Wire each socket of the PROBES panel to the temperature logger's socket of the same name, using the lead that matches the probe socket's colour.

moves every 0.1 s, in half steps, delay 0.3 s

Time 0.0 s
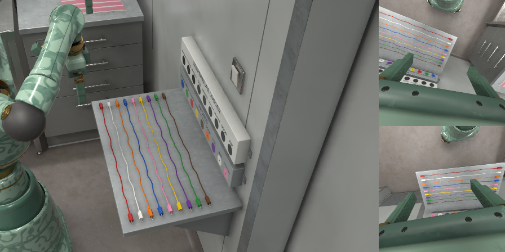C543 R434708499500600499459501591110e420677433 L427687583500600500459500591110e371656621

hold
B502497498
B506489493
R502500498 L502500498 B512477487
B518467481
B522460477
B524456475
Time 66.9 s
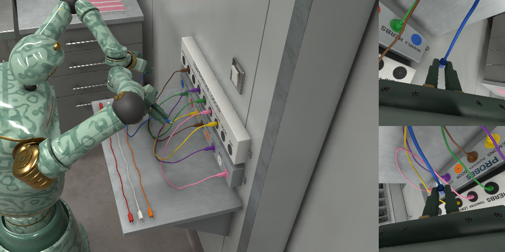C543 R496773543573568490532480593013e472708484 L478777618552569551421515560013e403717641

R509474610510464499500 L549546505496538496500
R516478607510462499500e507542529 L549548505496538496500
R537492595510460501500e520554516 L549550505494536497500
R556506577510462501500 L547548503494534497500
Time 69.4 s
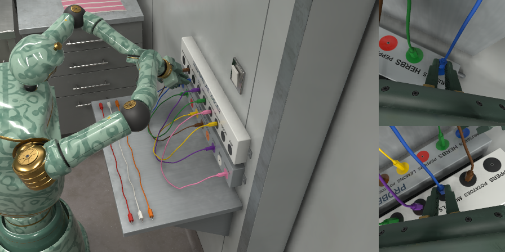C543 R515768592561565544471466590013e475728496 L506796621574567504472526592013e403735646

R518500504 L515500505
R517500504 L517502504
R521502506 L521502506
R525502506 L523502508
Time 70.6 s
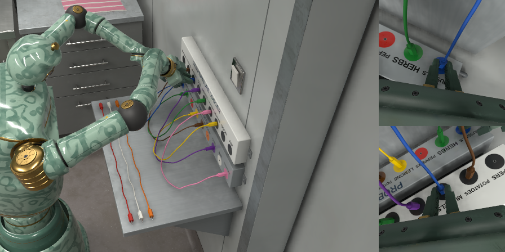C543 R517768593560567544472466590013e474729498 L509796622573568503472526592013e406735645

R500504498502500498509 L496502498500500498509
R496502498
hold
R496494496 L494496501
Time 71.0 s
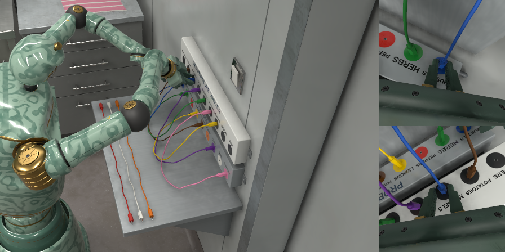C543 R518768592561566544472466590023e475729496 L509796621574568503472526592023e405735646

R485484489500504500500 L484486500502496498500
R472470477498510500500 L470472497502490500500
R457464452496520498500 L457458494502480500500
R453470426494532499500 L449452495504470502500
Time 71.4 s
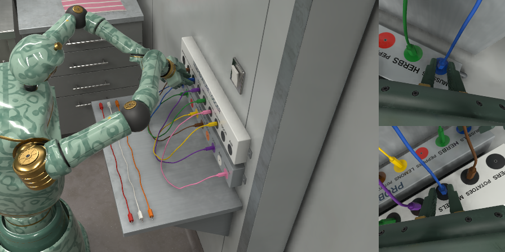C543 R517768592561566544472466590022e475728496 L508796622574567504472526592022e405735646

R461490405492538499500 L447450493504464502500
R474508394490540499500e497460466 L447450493504462504500
R481522391490538501500 L447452495504462504500e503450486
R487528389490538501500 L447454493504462504500e508448481
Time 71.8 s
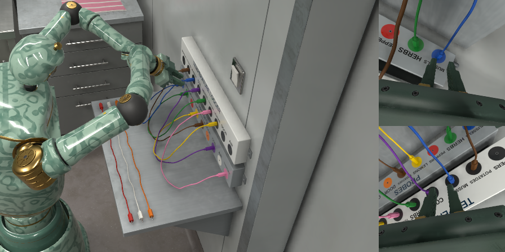C543 R509761581568566532487469594022e473719492 L499788621572567517457523587022e400732647

R487532389492538503500 L445462491505462506500
R487532389492536503500 L445476491505464506500
R487532389490536503500 L447486491505462506500
R487532389490538503500 L447496491505462506500
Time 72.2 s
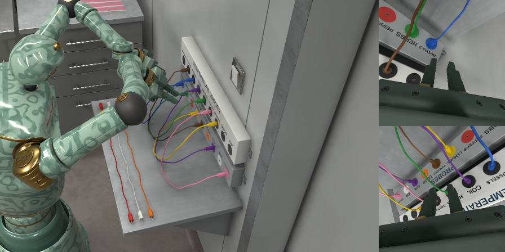C543 R505766558574567508512475596022e473711485 L487778620563568538435520573022e399723645

R487532389490538505500 L447510489503462506500
R487532389492536505500 L449522489503462506500
R487532389492536505500e512504459 L449534489503462508500
R487534387492538505500e514510456 L449542489503462508500
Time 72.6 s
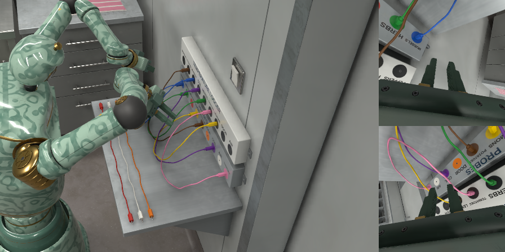C543 R502773535572568486537480591022e474708478 L476776619548569555417515554022e403716640

R487534389492538505500e514512454 L448548487501464506500
R487536391493538507500 L448552487501464506500
R484542393493538507500 L449552489501462506500
R478550396493538507500 L451552489501462508500
